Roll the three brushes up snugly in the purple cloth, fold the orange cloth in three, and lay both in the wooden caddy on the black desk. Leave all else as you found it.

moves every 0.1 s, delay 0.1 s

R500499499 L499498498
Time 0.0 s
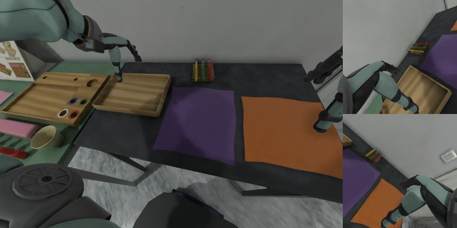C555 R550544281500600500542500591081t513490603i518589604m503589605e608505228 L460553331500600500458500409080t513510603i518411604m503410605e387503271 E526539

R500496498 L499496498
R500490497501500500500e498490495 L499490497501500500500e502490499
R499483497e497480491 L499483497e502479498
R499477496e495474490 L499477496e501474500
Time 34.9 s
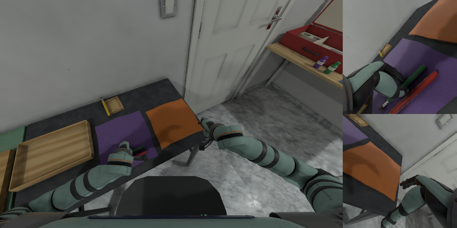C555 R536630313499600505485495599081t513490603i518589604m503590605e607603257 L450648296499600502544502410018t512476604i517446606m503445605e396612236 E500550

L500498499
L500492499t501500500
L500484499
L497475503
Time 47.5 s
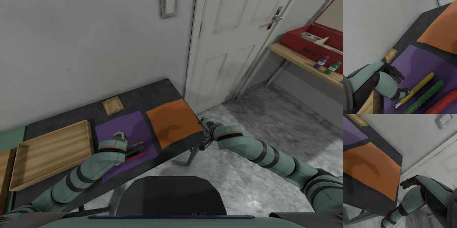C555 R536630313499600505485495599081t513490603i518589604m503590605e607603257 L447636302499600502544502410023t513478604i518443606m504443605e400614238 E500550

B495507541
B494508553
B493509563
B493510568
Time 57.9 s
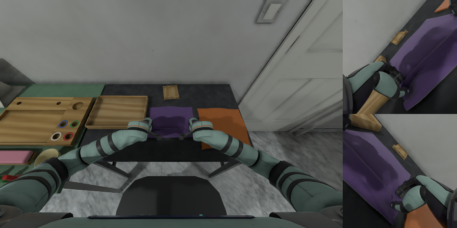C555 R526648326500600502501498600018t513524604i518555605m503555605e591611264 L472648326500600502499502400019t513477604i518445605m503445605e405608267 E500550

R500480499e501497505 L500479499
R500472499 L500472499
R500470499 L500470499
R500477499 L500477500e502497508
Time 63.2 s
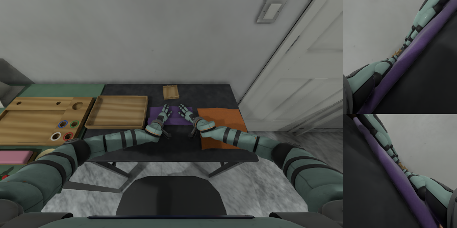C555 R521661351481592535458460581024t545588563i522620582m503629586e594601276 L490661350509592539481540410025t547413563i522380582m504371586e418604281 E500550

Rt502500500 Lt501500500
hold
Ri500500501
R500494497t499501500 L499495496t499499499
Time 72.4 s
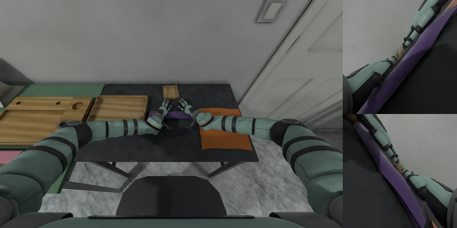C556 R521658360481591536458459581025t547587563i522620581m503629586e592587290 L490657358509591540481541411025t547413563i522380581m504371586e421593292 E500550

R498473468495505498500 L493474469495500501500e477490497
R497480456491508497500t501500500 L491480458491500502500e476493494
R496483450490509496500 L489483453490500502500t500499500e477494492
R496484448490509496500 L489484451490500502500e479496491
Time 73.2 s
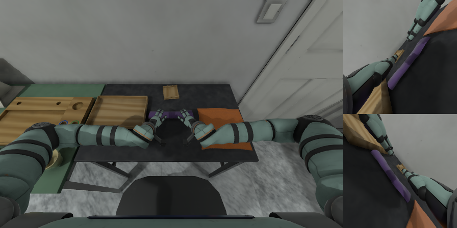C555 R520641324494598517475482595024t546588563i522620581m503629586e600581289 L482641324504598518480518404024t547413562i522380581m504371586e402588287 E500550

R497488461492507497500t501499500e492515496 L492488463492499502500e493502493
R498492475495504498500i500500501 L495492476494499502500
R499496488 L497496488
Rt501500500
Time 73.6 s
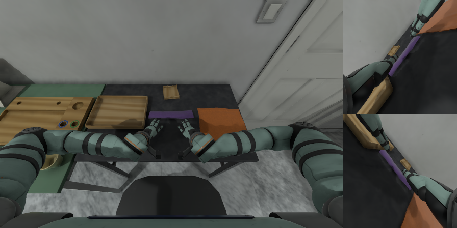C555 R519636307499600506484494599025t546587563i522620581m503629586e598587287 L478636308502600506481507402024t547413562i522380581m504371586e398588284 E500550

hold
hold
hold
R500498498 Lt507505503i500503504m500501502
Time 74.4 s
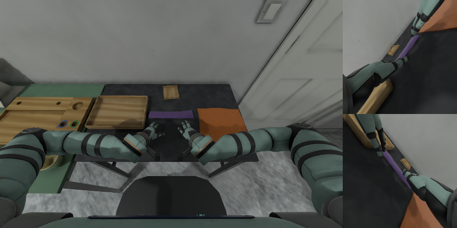C555 R519636306499600506484494599025t547587563i522620582m503629586e597588286 L478636307501600505481505402041t564444583i520394595m504387598e398588283 E500550

Lt455550513m500517504
Lt471530500m500508501
hold
Lt492506498
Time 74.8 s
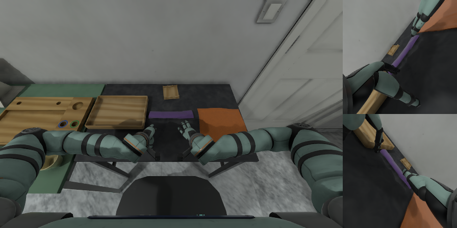C555 R519636306499600506484494599025t547587563i522620582m503629586e597588286 L478636307501600505481505402080t519506605i517412605m504409605e398588283 E500550

Rt507495503i500497504m500499502
Rt519475516i498488512m500491509 Lt496501500
Rt514450531i497481516m500478515
Rt487429538i496474517m500467516
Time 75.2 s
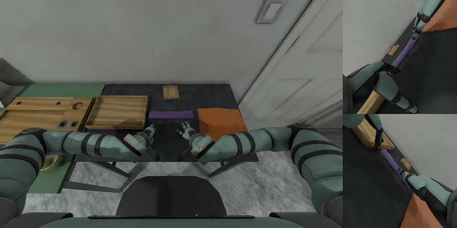C555 R519636306499600506484494599031t559575570i521614589m503624591e597588286 L478636307501600505481505402080t513511603i517412605m504410605e398588283 E500550

Rt455425528i497479512m500473511
Rt455450513m500482504
Rt471470500m500492501
hold
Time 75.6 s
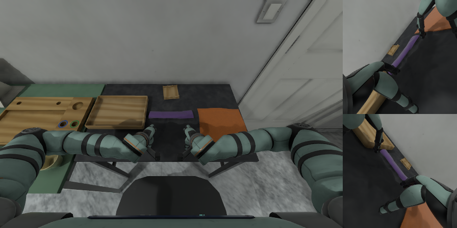C555 R519636306499600506484494599080t523499606i518590604m503591605e597588286 L478636307501600505481505402080t513511603i517412605m504410605e398588283 E500550

Rt493493498
B500494500
B500484500
Rt498500500 B500472500
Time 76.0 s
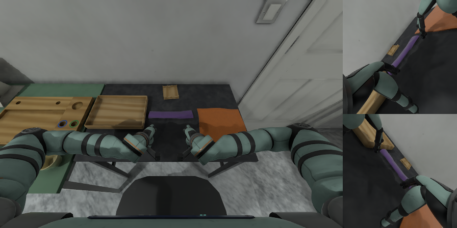C555 R519636306500600506484495599081t514489603i518589604m503590605e598588286 L479636307502600505481506402080t513511603i517412605m504410605e399588283 E500550

B501461499
B501452499
B501444499
B501439499
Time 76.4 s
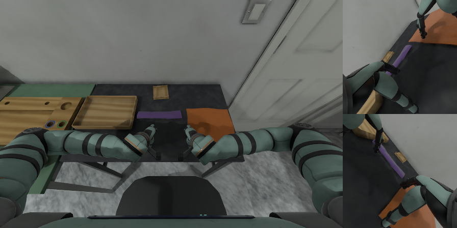C555 R519636306499600505484494599081t513489603i518589604m503590605e595588286 L478636307501600505481505402080t513511603i517412605m504410605e396588283 E500550

B501437499
L500499498 B501438499
B501441499
B501446499
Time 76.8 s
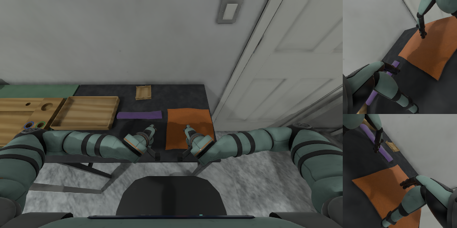C555 R518636306499600506484494599081t513489603i518589604m503590605e593588286 L477636307501600505481505402080t513511603i517412605m504410605e394588283 E500550

B501454499
B500464500
B500475500
B500487500
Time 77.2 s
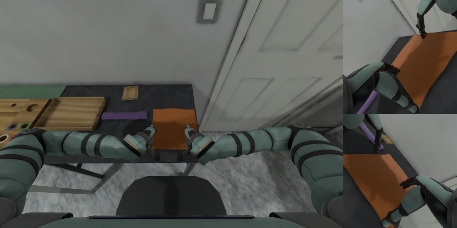C555 R517636306499600505484494599081t513489603i518589604m503590605e594588286 L477636307501600505481505402080t513511603i517412605m504410605e394588283 E500550

hold
hold
hold
hold
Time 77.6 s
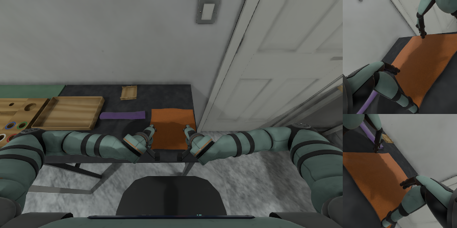C555 R519636306499600506484494599081t513489603i518589604m503590605e597588287 L478636307501600505481505402080t513511603i517412605m504410605e398588283 E500550

R502499499
hold
hold
hold
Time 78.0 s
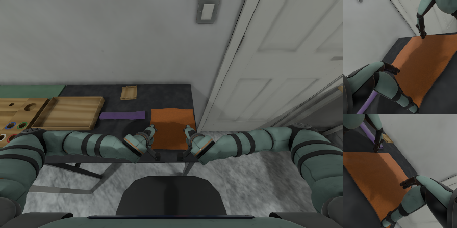C555 R518636306499600506484494599081t513489603i518589604m503590605e597588286 L478636307501600505481505402080t513511603i517412605m504410605e398588283 E500550

R500502498t500503501i500497501m500496500 L502502498t500495502i500503501m500504500
R501506497t500509501i500491501m500490500 L505507497t500490501i500509501m500509500
R502511496499500500500t500512501i500489501m500487500 L508511497499500500500t500487501i500511500m500512500
R503514495t500512501i500488500m500487501 L509514496t500488500m500512500
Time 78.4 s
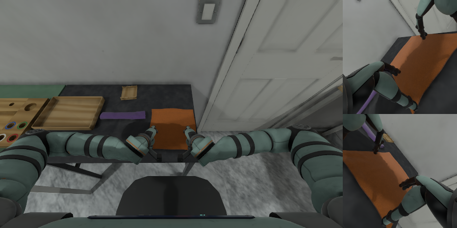C555 R519638305499600505484495599075t513495605i518582606m503583605e598589286 L479638306501600505481505402073t513503605i517419607m504416605e399590283 E500550

R502515496499500500500t500511500i500490500m500487501 L507515496499501500500t500490500i500504498m500512500
R501514497t500511500i500489500m500488500 L505513497t500489500i500506499m500512500
R501512498t500510500i500489500m500488500 L502512498t500487500i500511500m499512500
R500511498t500511500i500489500e498501500 L501510499t500489500i500512500m499512500e503502501
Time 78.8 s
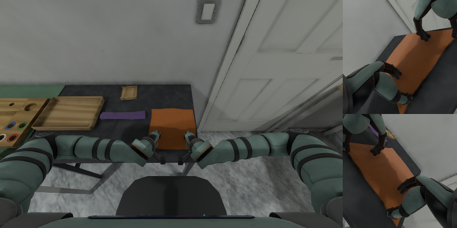C555 R519645304499600504484496599047t513509605i518569606m503567605e598591284 L482645305501600504480504402047t513490605i517428605m504431605e402594282 E500550

R500507499t500510500i500495500m500495500 L500507499t500495500i500511500m500505500
R500503500t500499500m500499500 L500504499t500497500i500505500m500504500
Rt501510498i500490498m500493499 Lt500501500i501500500m500501500
R500500499t502526491i499479493m500487496 Lt501484496i500509498m500507498
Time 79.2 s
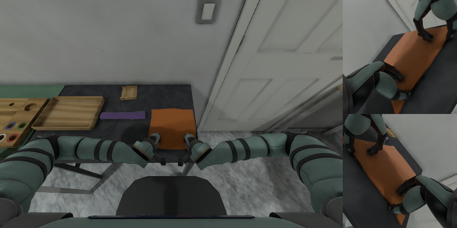C555 R519648304499600504484496599032t513516605i518561606m504561605e597592284 L482648305501600504480504402030t513482605i517439605m503440605e403594282 E500550

Rt504539483i499472489m500483494 Lt503469489i500520494m500512496
Rt503527488i500481493m500488496 Lt504466485i499523492m501513495
Rt501513495i500490497m500494499 Lt502482492i499513496m500508498
Rt499508498i497493499m500496501 Lt501492497i500508498m500504500
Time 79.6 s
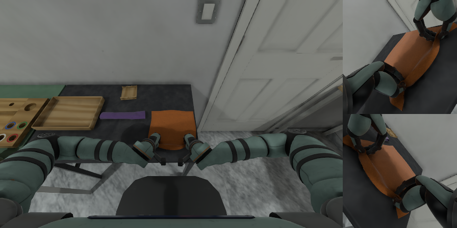C555 R519648304499600504484496599003t516533601i521546603m503549602e597592283 L482648305501600504480504402000t514463600i517450603m504451602e403594282 E500550

Rt498506498i496495499 L500499499t501496499i500506499m500502501
R500500499t499505499 L500500499t500498500i500505499
Rt499505499m501496499 Lt500498500
Rt499504499i500494499 Lt500499500i500504499m500502500
Rt499504499i500495499 Lt500499500
Rt499504499 Lt500500501i500503500m500501501
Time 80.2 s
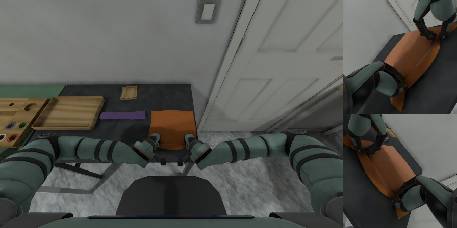C555 R519648304499600504484496599003t515531603i518546604m504547604e597592284 L482648305501600504480504402001t514464601i518450604m504452603e403595282 E500550

Rm500498500
Rt499504499
Li500503499m500502500
Lt500498500i500504499
hold
R501498499i499496499 L499498500
R501492500 L499492501
R500484503 L500484503
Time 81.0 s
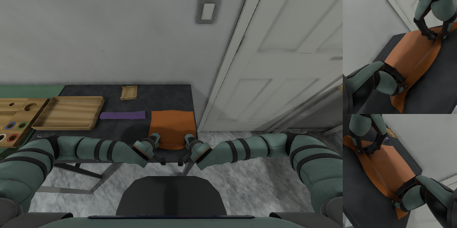C555 R520648304499600504484496599004t515530603i518546605m504547605e597592283 L482648306501600504480504402001t514465603i518451605m504453605e403594282 E500550

R500476506501501500500m500497499 L500476506501500500500m500502499
R500473511t499504499e501487509 L500473510502500500500e500487510
R500475517501500500500e501482513 L501475517
R500481520 L500481520
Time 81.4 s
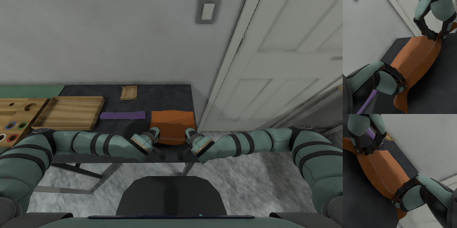C555 R520638309499600505485495599004t515530603i517546605m503547605e598588286 L482638310501600505480505402000t514465603i518451605m504454604e402591285 E500550

R501488516i500496499 L500488516
R500493509 L500493509
R500496502
Rt499505499m500497499 L500498499
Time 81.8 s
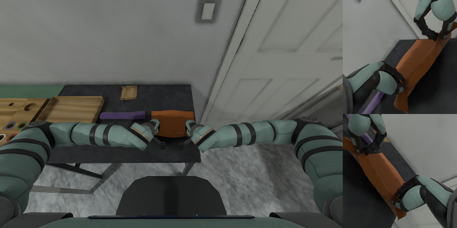C556 R520634314499600505485495599004t515530603i517546605m503547605e598583289 L482634316501600505480505402000t514466603i518451605m503454604e402586288 E500550

hold
Ri500495499
Ri500495498
R500500502t499506498m500496498 L500500501500499500500
R501502508500499500500 L501502506
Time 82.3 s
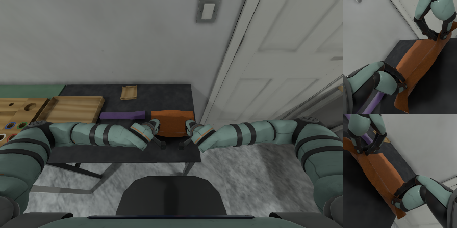C555 R520633314499600505485495599003t515530604i518545605m503547605e598583289 L482634316501600505480505402000t514466603i518451605m503454604e402586288 E500550

R502506514 L502505511500499500500
R502511517500499500500 L502511515500499500500
R502515517 L501516515500499500500
R501518513501499500500e497501501 L501518511
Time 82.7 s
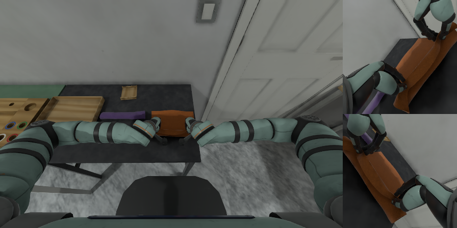C555 R520637320499600505484495599003t515530604i518546605m503546605e598582290 L483637321501600505482505402000t514466603i518451605m503454604e404587289 E500550

R500516507 L500516507
R500510503 L499510504
R500506501 L500505501
L500501500
